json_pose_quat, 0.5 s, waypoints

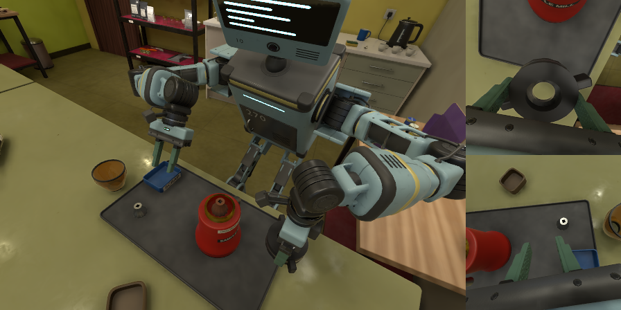R 568 -83 182, 53 11 -84, 22 -97 1, 40. L 524 297 141, -1 0 -100, -99 -12 1, 97. Base. Camera 821 310 633, -62 -40 -67, -60 80 7
{"right": {"position": [0.568, -0.083, 0.182], "rotation": [0.027, -0.953, -0.109, -0.283], "gripper": 0.040}, "left": {"position": [0.524, 0.297, 0.141], "rotation": [0.004, 0.750, -0.662, -0.001], "gripper": 0.097}, "base": [0.000, 0.000, 0.000]}

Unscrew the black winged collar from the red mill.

{"right": {"position": [0.547, 0.029, 0.209], "rotation": [0.051, -0.942, -0.184, -0.276]}, "left": {"position": [0.508, 0.370, 0.055], "rotation": [0.002, 0.793, -0.609, -0.001], "gripper": 0.070}}
